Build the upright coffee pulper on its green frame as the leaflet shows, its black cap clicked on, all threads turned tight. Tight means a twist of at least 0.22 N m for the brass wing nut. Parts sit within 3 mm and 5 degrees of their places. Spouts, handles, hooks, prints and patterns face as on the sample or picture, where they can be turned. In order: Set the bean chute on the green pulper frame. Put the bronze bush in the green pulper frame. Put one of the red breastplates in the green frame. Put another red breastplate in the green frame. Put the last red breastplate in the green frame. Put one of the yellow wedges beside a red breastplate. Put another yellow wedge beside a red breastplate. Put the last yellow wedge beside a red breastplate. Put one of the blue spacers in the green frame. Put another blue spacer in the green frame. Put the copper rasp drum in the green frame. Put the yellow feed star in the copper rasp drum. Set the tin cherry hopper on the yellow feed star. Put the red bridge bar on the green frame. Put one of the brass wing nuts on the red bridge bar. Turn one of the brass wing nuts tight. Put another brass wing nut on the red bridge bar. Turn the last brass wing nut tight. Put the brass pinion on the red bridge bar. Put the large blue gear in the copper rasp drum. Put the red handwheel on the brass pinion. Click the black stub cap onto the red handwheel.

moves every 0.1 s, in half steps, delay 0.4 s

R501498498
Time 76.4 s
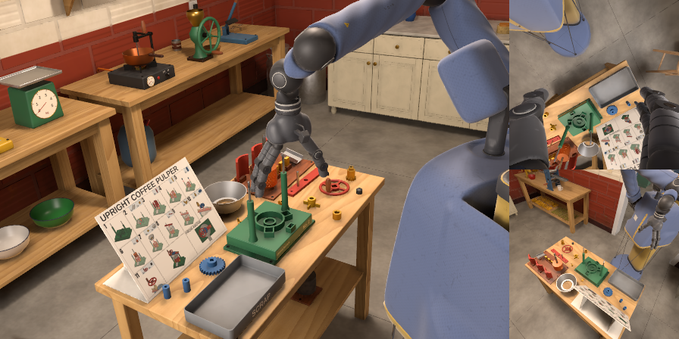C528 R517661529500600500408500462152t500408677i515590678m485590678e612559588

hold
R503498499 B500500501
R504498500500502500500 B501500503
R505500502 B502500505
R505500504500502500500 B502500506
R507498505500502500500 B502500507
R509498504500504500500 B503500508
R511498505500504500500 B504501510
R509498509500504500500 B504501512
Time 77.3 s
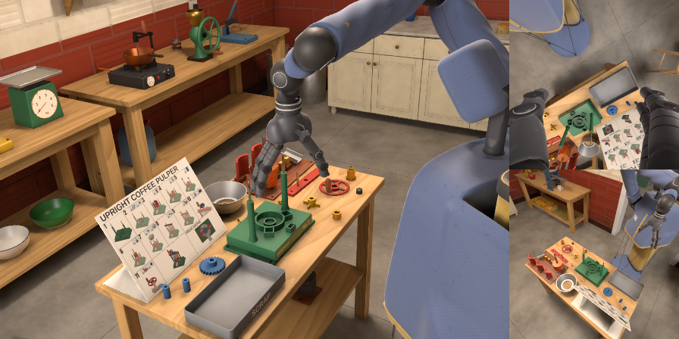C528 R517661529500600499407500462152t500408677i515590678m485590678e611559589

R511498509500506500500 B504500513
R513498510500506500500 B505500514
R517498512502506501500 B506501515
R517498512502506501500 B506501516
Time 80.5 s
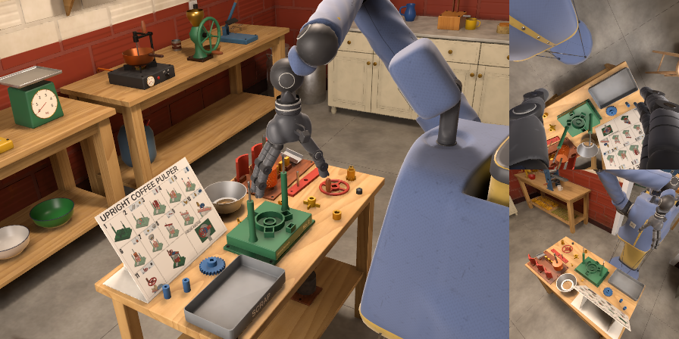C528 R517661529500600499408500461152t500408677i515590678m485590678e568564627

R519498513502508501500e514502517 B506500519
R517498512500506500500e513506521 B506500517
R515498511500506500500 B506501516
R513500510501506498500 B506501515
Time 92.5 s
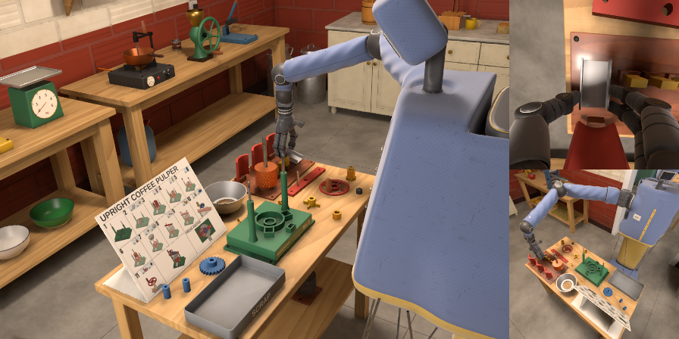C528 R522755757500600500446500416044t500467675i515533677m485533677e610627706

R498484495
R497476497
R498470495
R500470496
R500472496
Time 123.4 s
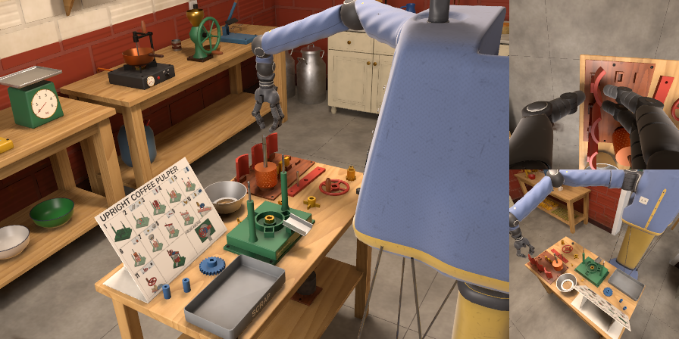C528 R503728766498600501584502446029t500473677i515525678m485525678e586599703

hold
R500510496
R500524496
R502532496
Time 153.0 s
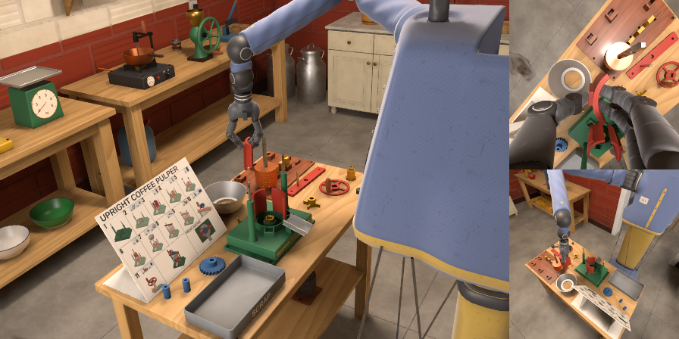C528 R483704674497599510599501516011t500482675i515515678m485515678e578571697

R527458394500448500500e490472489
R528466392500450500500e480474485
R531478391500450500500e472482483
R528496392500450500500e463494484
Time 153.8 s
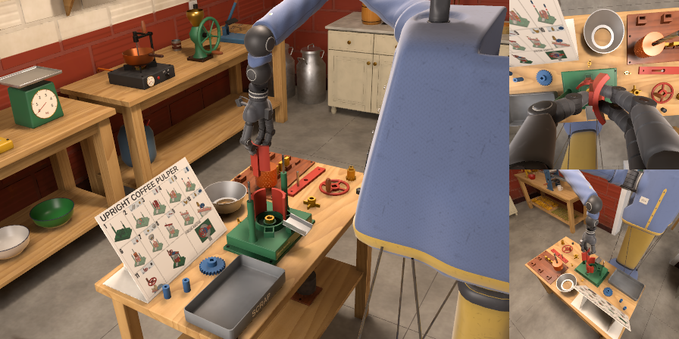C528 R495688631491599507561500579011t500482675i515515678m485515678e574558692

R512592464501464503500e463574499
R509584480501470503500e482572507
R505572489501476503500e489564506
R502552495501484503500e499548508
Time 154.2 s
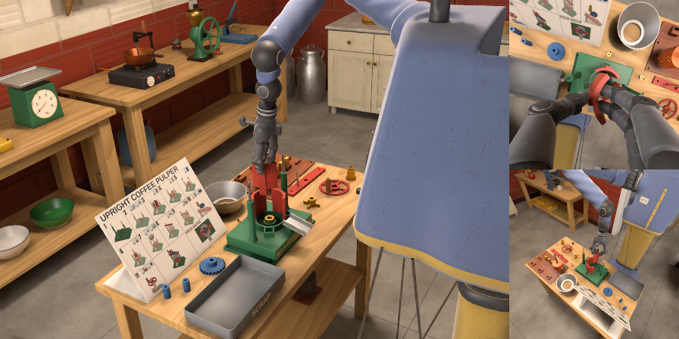C528 R499698612488599505531499595011t500482675i515515678m485515678e560562688

R502536496502492501500e499536506
R502518496500496500500e506524507
R501506498e508510506
Re510502507
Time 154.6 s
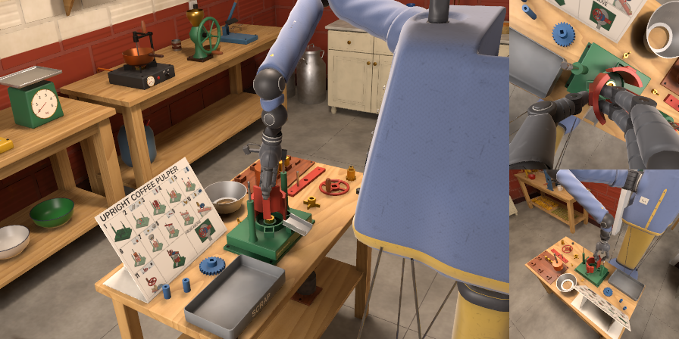C528 R500716607486599503509498600011t500482675i515515678m485515678e553576688

hold
hold
R502496496
hold
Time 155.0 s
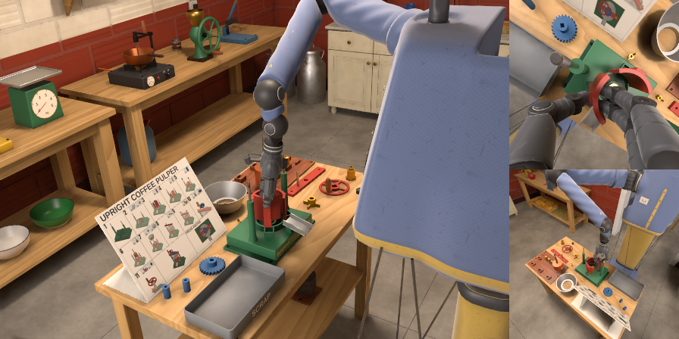C528 R500722607486599503504498600011t500482675i515515678m485515678e552581688

hold
hold
R502496496t500534481m500470485
hold
hold
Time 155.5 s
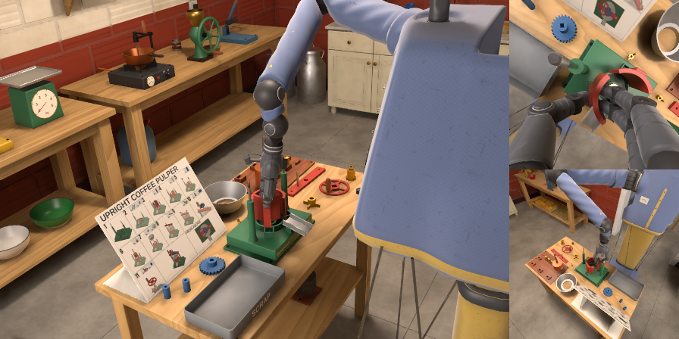C528 R500723607486599503504498600011t500482675i515515678m485515678e552581688

hold
R504500500502500501500
R506506501504500500500
R506508501
R503506499
R501506498
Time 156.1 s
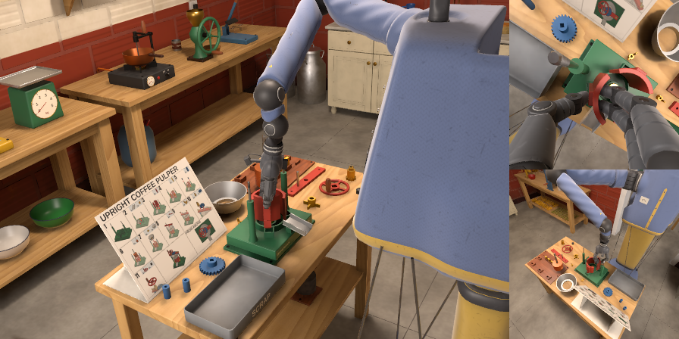C528 R500723607485599503504498600011t500482675i515515678m485515678e552581688

R502506496e511528509
R502502496e520536515
Re519532513
hold
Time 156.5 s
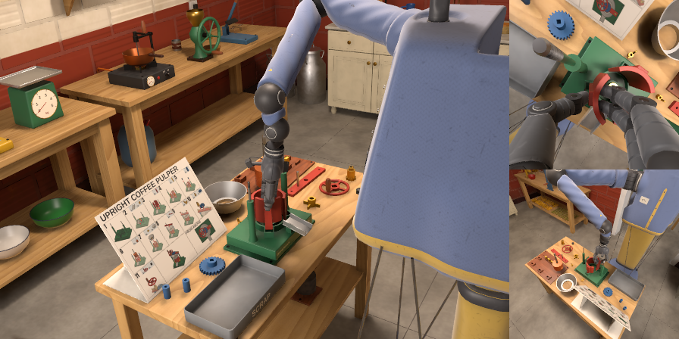C528 R501726608486599505504496600011t500482675i515515678m485515678e550583688

R502496496
hold
hold
R501502503
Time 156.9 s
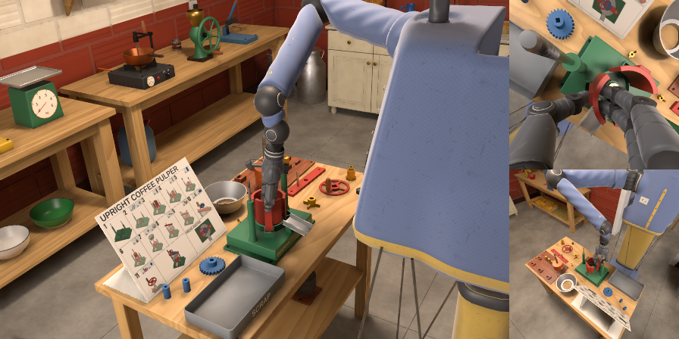C528 R501727608486599505504496600011t500482675i515515678m485515678e552589689

R502508505
R502512505
R502512501
R501506498
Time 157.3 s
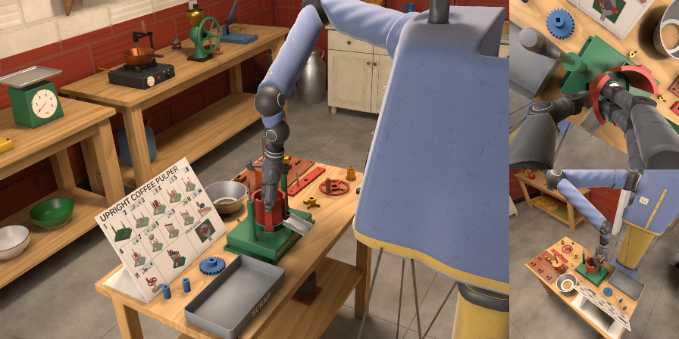C528 R501727608486599505504496600011t500482675i515515678m485515678e552589689

R501500498
hold
R503498499
hold
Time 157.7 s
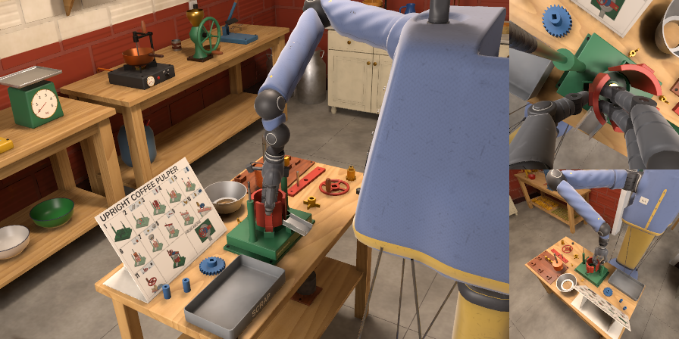C528 R501731609486599504504496600011t500482675i515515678m485515678e553592690

hold
R503500499t500518492i500485494m500484493
R503498499t500501500i500499500m500499500
Rt500498500i500501500m500501500
Rt500498500i500503500m500503500
R501498498t500497500i500504500m500504500
Rt500495500i500507500m500508500
Rt500493500
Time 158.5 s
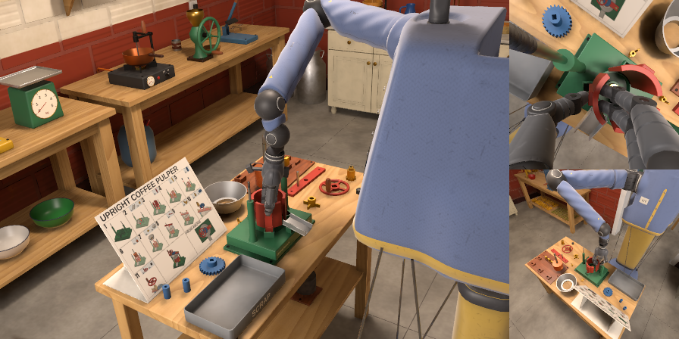C528 R501731609486599504504496600013t500480676i515516678m485516678e553592690

Rt500495500i500505500
R501492498t500502500i500501500m500499500
R500468500i500499500m500498500
R498438505499504502500
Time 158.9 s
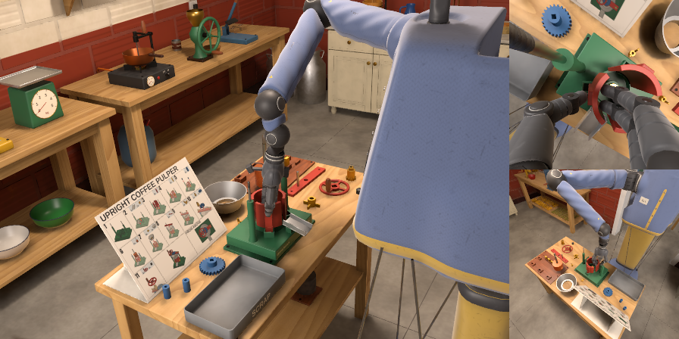C528 R501731609486599505504496600023t500476676i515521678m485522678e553592690

R493416521495514502500e560446527
R490408542488526501500t500500501e589444535
R490410561486532502500e613452541
R492416573483534503500e626468541
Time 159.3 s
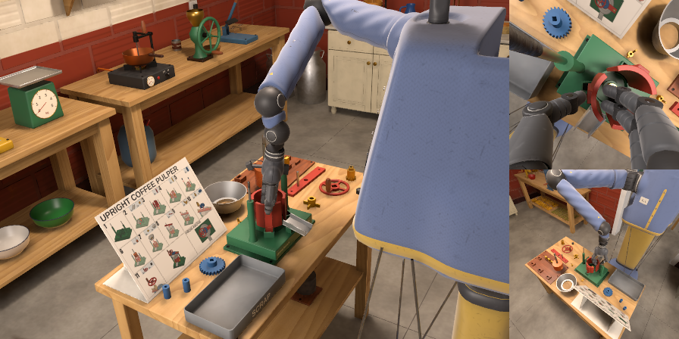C528 R501727610485599505505496600025t500476676i515523678m485523678e554591690

R496424583484536502500
R500436590482538501500
R504450596480540500500
R508460602480542500500e626514523
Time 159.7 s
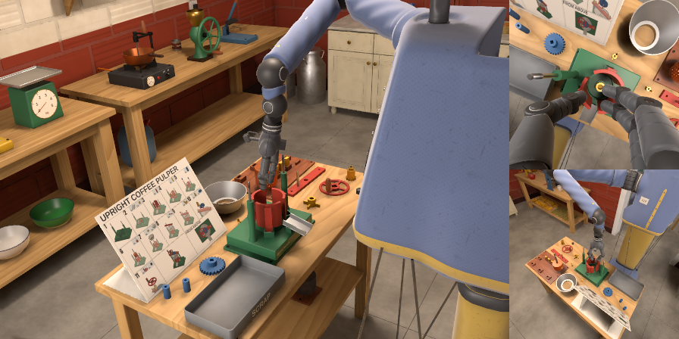C528 R500711617484599500520503598024t500476677i515523678m485522678e570579696

R510470607480542500500e618514515
R512480606481542498500
R516490608479542497500
R517496610477544497500
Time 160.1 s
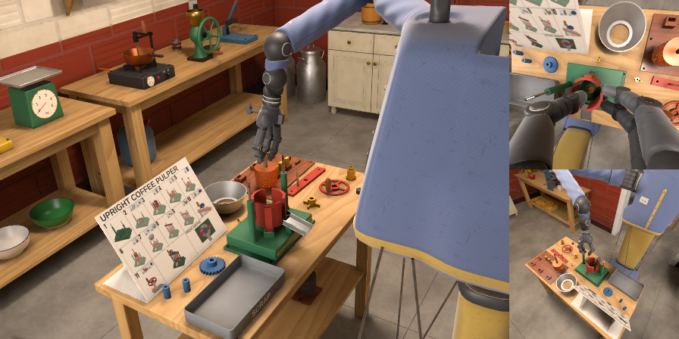C528 R500696639481598491549518585024t500476677i515523678m485522678e597577703

R520502607478544495500e569528502
R520504609479544493500e555522500
R519506607479542493500e548518499
R520512607477544492500e538524499
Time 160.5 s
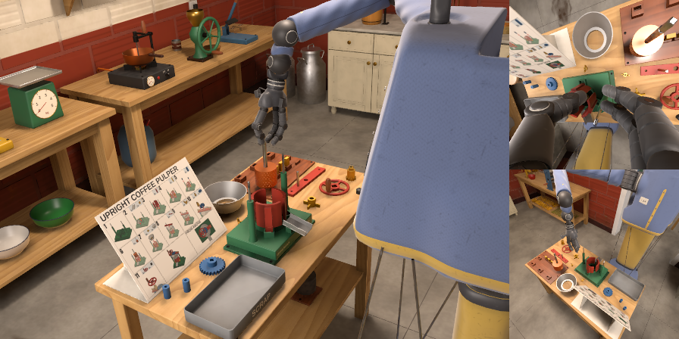C528 R503693662478596482573528563024t500476677i515523678m485522678e620581705

R520514607475544491500e524522500
R521522606476542489500e506518501
R519534600479540488500
R518544598479540488500
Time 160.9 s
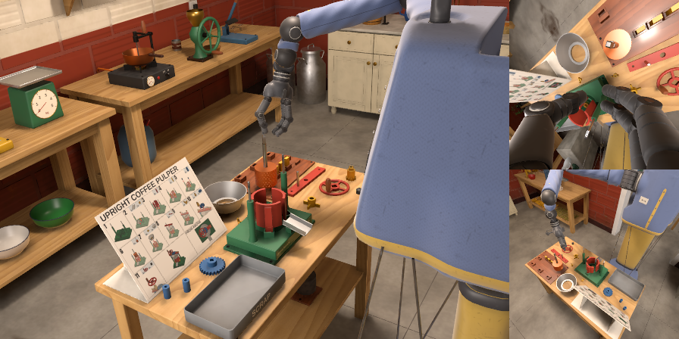C528 R507695685475593473589533531024t500476677i515523678m485522678e633586705

R518558589479538488500
R516570582479536488500
R512582567480534487500
R511590555480534487500
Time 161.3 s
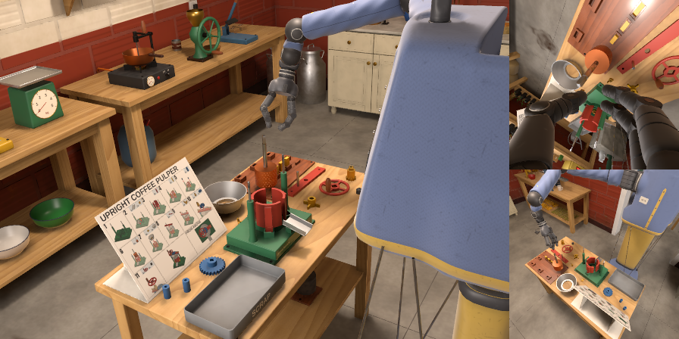C528 R511701708473589464596528497024t500476677i515523678m485522678e636590705

R507596538481530487500e443550501
R508596526483528488500e447554501
R505588513487524490500e452552499
R504576506491520491500
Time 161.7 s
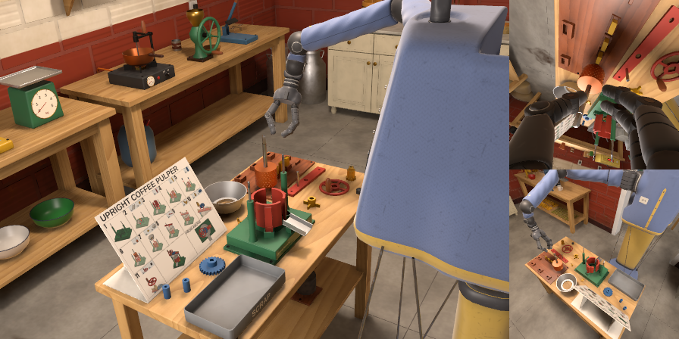C528 R514717724471585456594516468024t500476677i515523678m485522678e629597706

R500556500493512495500
R501538498495508498500
R499518497
R502508496
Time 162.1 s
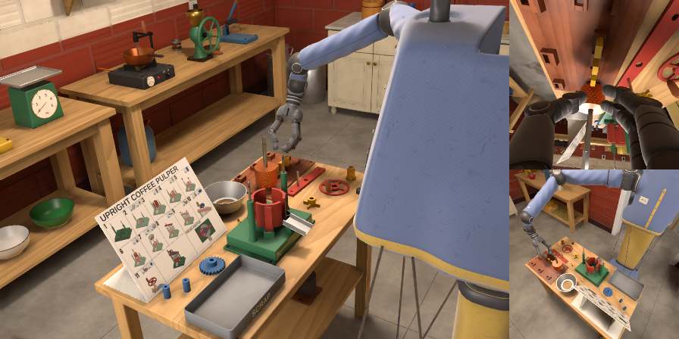C528 R516735729469582451587504452024t500476677i515523678m485522678e619607706

hold
hold
hold
R502510496
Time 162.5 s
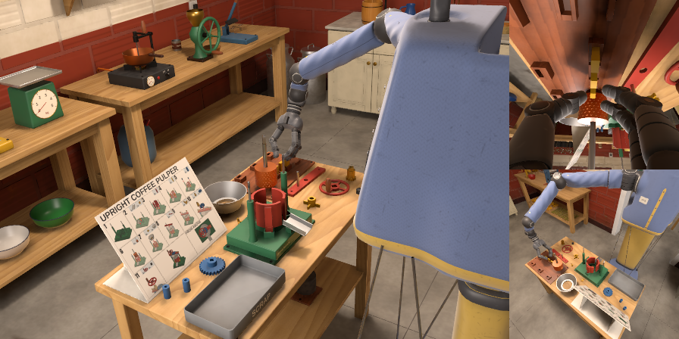C528 R515744730468580449584499446024t500476677i515523678m485522678e615613706

R500524496
R500532496499500502500
R499530497t500505500i500496500m500495500
R502526496t500506500i500495500
R501518498t500506500m500494500
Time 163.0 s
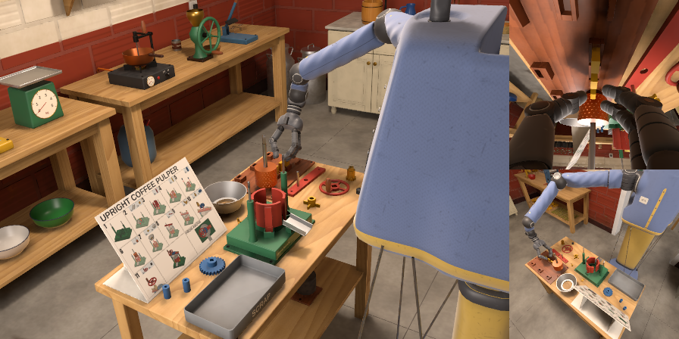C528 R515745730468580450584499446024t500476677i515523678m485522678e615614706

R501510498t500506500i500495500m500494500
R502504496t500506500i500495500m500494500
Rt500501500i500495500m500494500
Ri500495500m500499499
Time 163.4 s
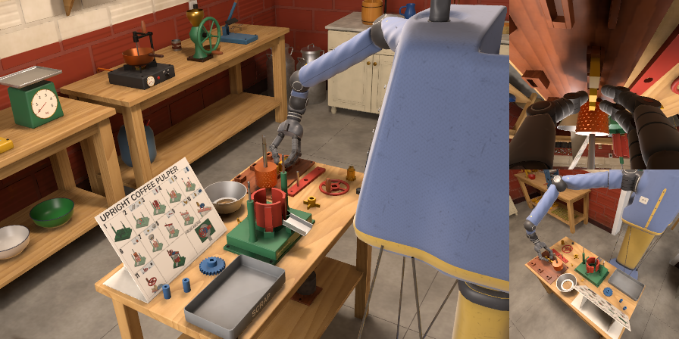C528 R515753730468580449584500446018t500480677i515520678m485519678e613618705

R502498496t500505498i500499499m500497498
Rt500511496i500497498m500495497
Rt500515494i500494497m500491497
Rt500515494i500492497m500490497
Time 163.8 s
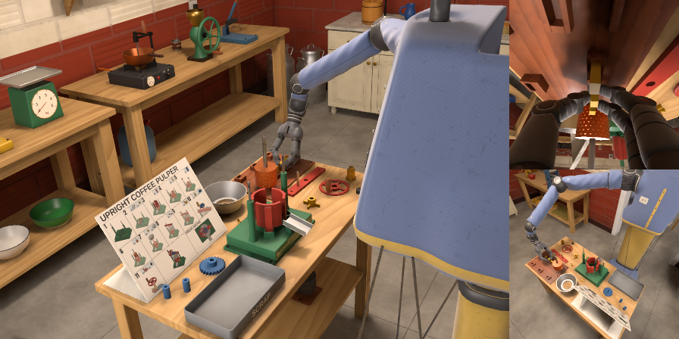C528 R515755730467580449584500446009t500483678i515515678m485515679e612619705

Rt500513495
R503492497m500490496
R502488496
R502480496
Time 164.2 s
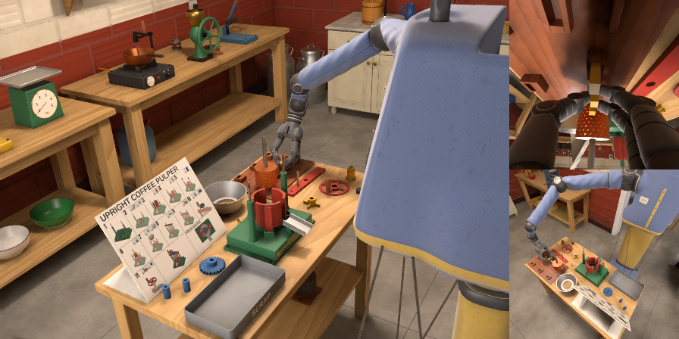C528 R515755730467580449584500446008t500485677i515515678m485514678e612619705

R502472496
R501470498
R501474498
R499482497
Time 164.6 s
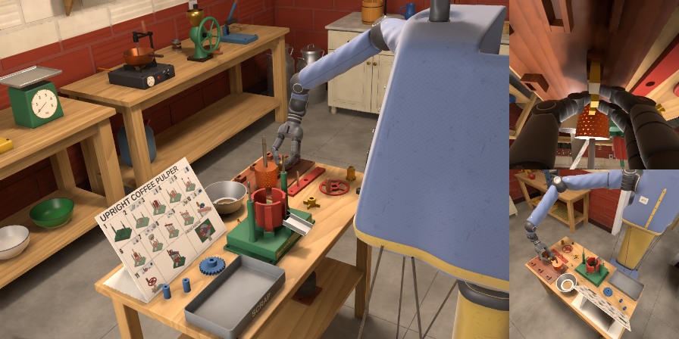C528 R515754730467580449584500446007t500485677i515514678m485514678e612619705

hold
hold
R502496496
R502494496
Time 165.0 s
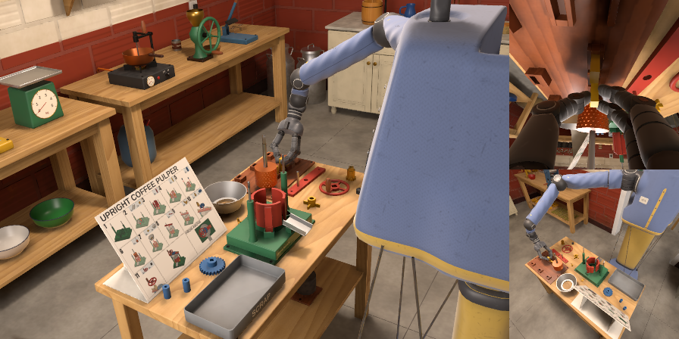C528 R515749730467580450584500446007t500485677i515514678m485514678e614616705

R503484497
R502470501
R504454515
R507446534
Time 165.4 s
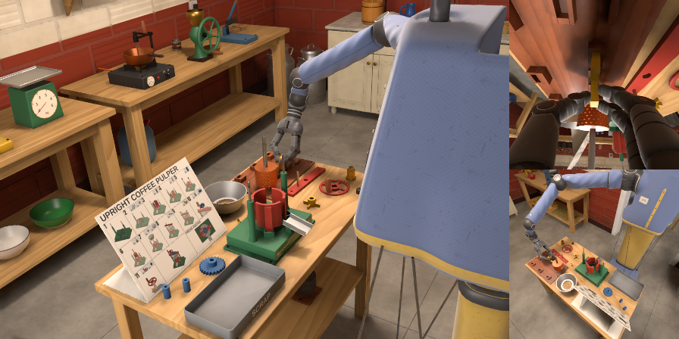C528 R515749730468580449584500446007t500485677i515514678m485514678e614616705

R513454560501500498500
R516474582500500496500
R516494592498500495500
R513508589498500495500
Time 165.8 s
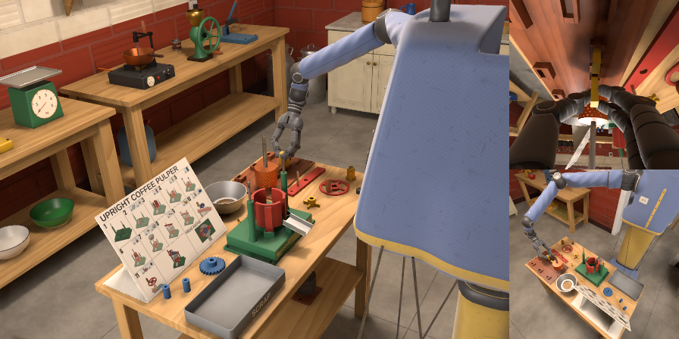C528 R516742732467580450584500446007t500485677i515514678m485514678e616613706

R511520570
R509530548502500496500
R507530523
R505526504
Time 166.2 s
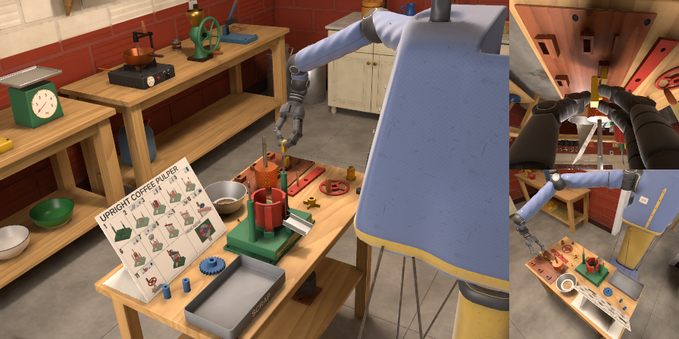C528 R519739749469580448584497445007t500485677i515514678m485514678e604612705

R504516495
R502508495
R500500496
hold
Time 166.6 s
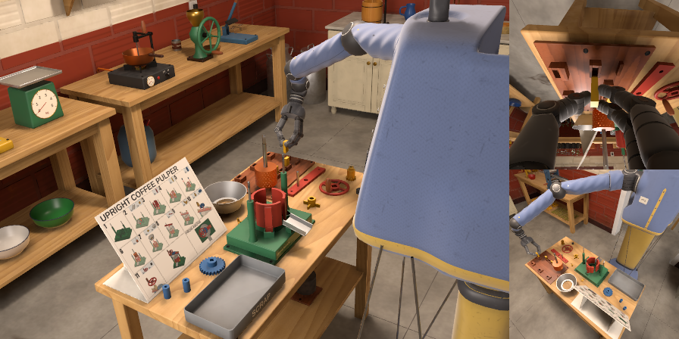C528 R521745759470580448584496445007t500485677i515514678m485514678e587621701

hold
R502496495
hold
hold
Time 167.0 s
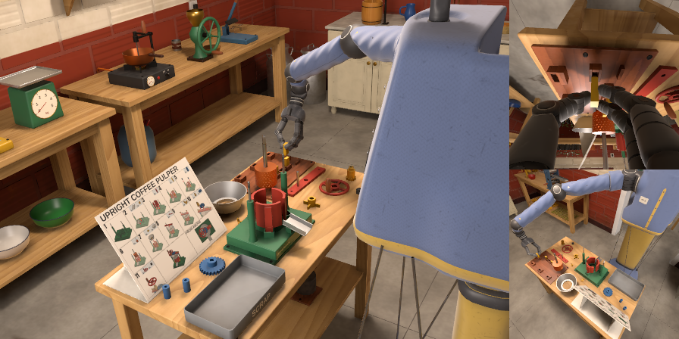C528 R521748759471581449584496446007t500485677i515514678m485514678e586623701

hold
R503494493
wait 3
R502496496
R502498496
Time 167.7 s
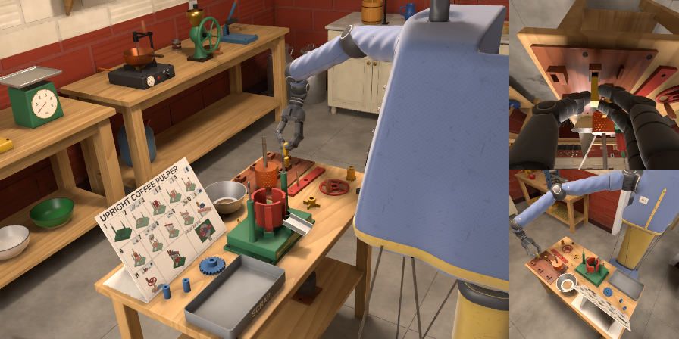C528 R521748759471581449584496445007t500485677i515514678m485514678e586623701

R502498495
hold
hold
hold
R502500495
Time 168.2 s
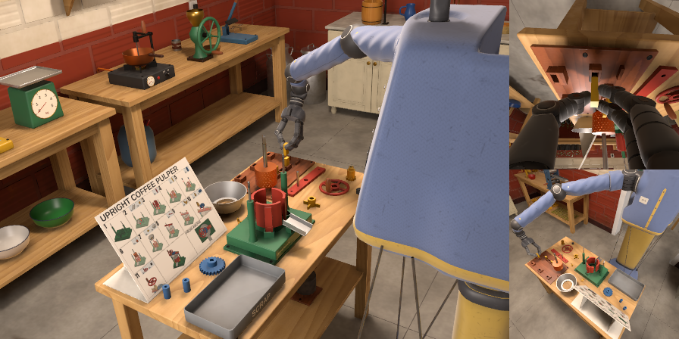C528 R521748759471581449584496445007t500485677i515514678m485514678e586623701

R503504493
R503508493
R502506495
R502504495
R502500495
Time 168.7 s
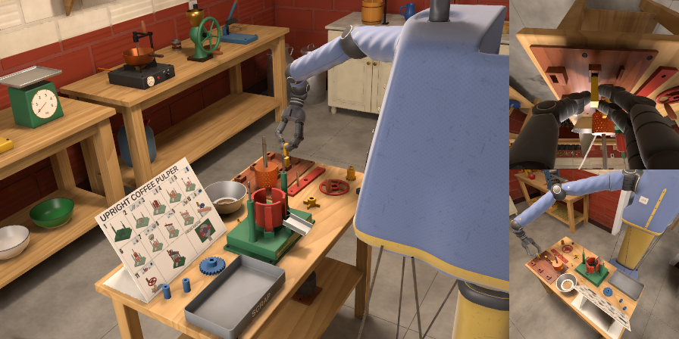C528 R521749759471581449584496445007t500485677i515514678m485514678e586623701

hold
hold
hold
hold
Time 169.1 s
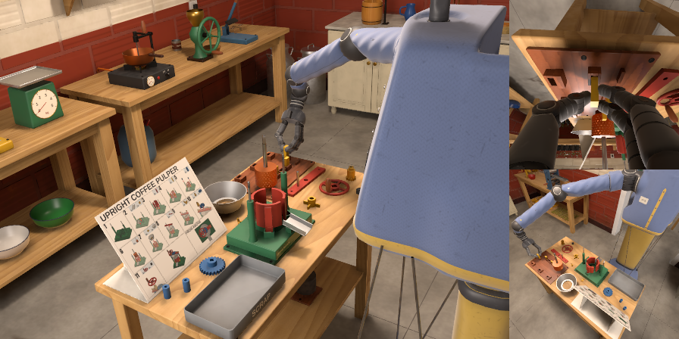C528 R521751758471581449584496446007t500485677i515514678m485514678e585625700

hold
R500494496
Ri500491497
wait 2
R502504496499502502500
R502510496
R502514496497502501500
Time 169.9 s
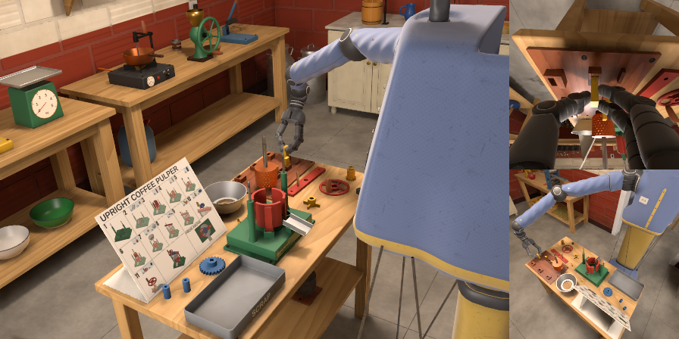C528 R521751758471581449584496445007t500485677i515514678m485514678e585625700

R500510496
R501506494
R501500494
hold
hold
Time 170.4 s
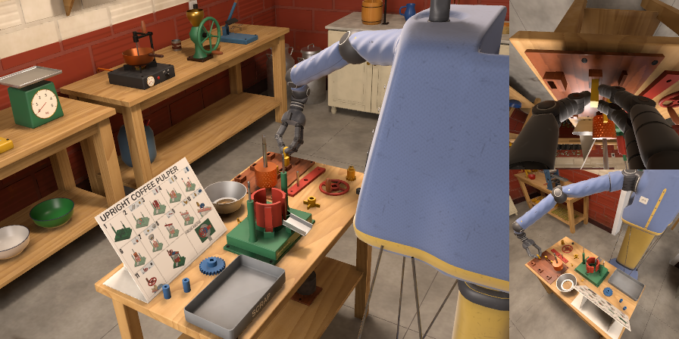C528 R521753759470580448583496445007t500485677i515515678m485514678e584628699

Rt500506497i500495498m500495498
Rt500501500i500500501m500499500
Rt500498500i500502500m500501500
Rt500497500i500503500m500503500
